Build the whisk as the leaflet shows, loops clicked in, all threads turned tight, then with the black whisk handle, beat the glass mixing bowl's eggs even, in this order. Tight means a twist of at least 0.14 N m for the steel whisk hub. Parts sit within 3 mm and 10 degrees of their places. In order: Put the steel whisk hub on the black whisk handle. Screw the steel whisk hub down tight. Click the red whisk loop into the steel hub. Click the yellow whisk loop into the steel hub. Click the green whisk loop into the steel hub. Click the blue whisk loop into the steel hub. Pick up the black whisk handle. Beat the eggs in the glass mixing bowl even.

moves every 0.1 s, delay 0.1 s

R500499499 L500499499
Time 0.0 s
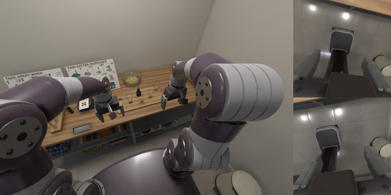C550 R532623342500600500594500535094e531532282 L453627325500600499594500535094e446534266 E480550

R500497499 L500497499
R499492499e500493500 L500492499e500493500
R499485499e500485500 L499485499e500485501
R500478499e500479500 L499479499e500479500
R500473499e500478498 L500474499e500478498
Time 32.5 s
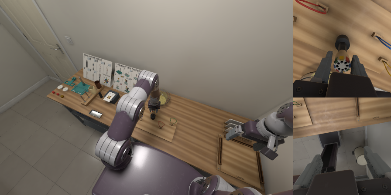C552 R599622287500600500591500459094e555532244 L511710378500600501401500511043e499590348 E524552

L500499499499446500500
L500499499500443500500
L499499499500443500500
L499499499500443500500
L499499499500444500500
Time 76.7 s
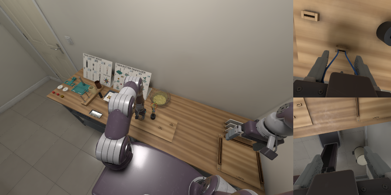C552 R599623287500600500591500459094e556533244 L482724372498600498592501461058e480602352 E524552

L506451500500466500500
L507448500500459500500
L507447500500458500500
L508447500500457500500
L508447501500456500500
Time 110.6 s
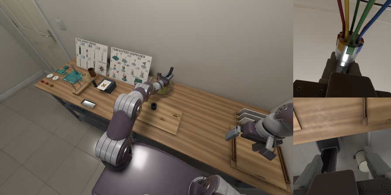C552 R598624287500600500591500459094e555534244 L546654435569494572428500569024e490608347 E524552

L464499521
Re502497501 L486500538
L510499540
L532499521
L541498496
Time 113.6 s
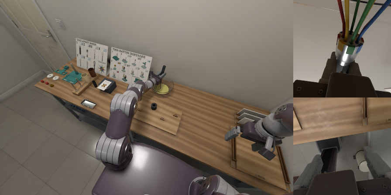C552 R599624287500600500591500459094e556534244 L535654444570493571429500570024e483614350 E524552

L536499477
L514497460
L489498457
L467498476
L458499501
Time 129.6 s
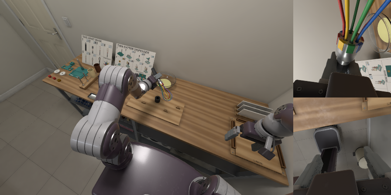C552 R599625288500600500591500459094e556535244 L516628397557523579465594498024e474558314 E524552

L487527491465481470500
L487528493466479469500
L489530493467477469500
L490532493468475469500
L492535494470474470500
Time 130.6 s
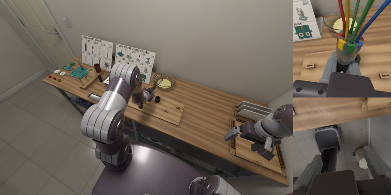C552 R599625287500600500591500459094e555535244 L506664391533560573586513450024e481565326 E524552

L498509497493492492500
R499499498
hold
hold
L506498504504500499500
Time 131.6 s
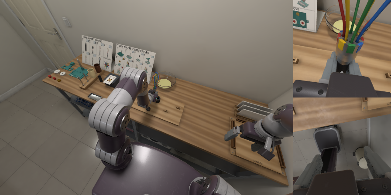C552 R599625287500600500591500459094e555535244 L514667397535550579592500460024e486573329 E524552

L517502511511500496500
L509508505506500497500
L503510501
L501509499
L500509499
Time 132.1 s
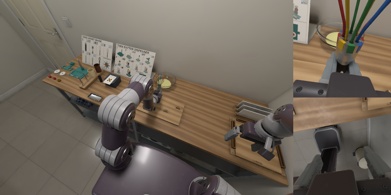C552 R599625287500600500591500459094e555535244 L522670403537534586592500460024e492585333 E524552

L499508499
L499505499
hold
hold
hold
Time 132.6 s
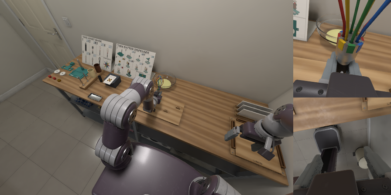C552 R599625287500600500591500459094e555535244 L522673403537534586592500460024e492587334 E524552

L500505499
L500512499
L499514500
L499510500
L499508499
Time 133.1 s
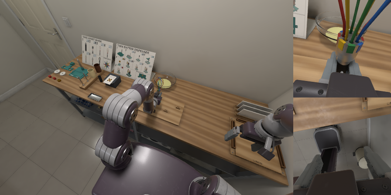C552 R599625287500600500591500459094e555535244 L522678403537534586592500460024e493592335 E524552

L500506499
L500504499
hold
hold
hold
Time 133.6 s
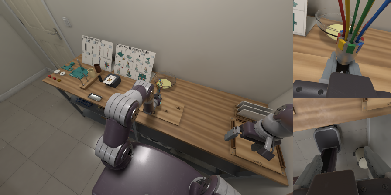C552 R599625287500600500591500459094e555535244 L522680403537534586592500460024e493594336 E524552

L499499499501500500527
hold
hold
hold
L497496493500500500540
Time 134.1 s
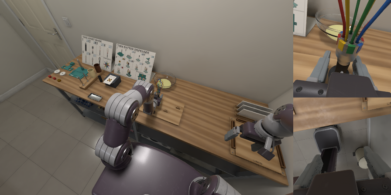C552 R599625287500600500591500459094e555535244 L522680403537534586592501460051e493594336 E524552

L492491481500500500540
L487482470500500500513
L483474463
L484472466
L488476474
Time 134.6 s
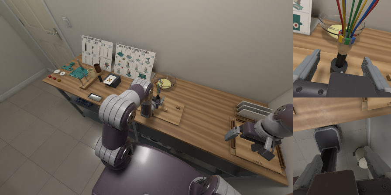C552 R598625287500600500591500459094e555535244 L516672390537534586592501460094e490583329 E524552

L493484485
L497493494
L499498499
hold
hold
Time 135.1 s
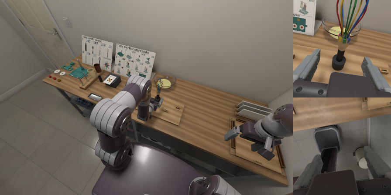C552 R599625287500600500591500459094e555535244 L514667384537534586592501460094e489579327 E524552

hold
hold
hold
hold
hold
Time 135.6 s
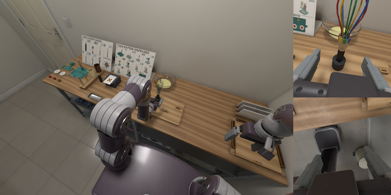C552 R599625287500600500591500459094e555535244 L514667384537534586592501460094e489579327 E524552

hold
hold
hold
hold
hold
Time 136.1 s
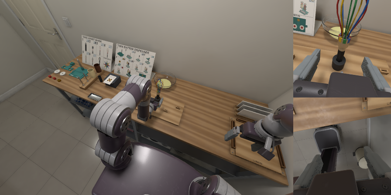C552 R599625287500600500591500459094e555535244 L514667384537534586592501460094e489579327 E524552

hold
hold
hold
hold
hold
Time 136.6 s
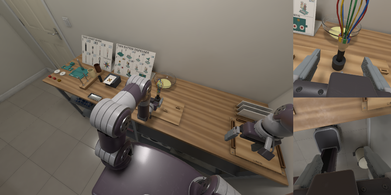C552 R599625287500600500591500459094e555535244 L514667384537534586592501460094e489579327 E524552

done
